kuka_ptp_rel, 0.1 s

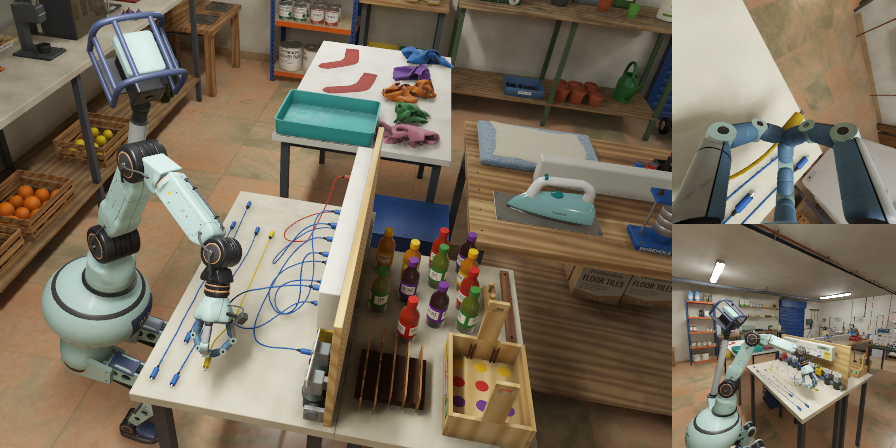R joints 34 8 92 -25 51 129, 426 -384 86, 3 -55 -83, -85 -45 27, 1, tips 0 -9 132, 6 3 129, -8 7 133. Torso joints 30. Base. Camera 792 -1214 1165, -9 79 -60, 98 17 8

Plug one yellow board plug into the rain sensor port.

PTP_REL {A1 0.25, A2 -3.19, A3 1.55, A4 4.04, A5 -1.51, A6 -7.39}
GRIP(0.0)
SET_index({index_x -1.2, index_y -1.1, index_z -1.0})
SET_middle({middle_x 1.0, middle_y 0.0, middle_z -1.0})
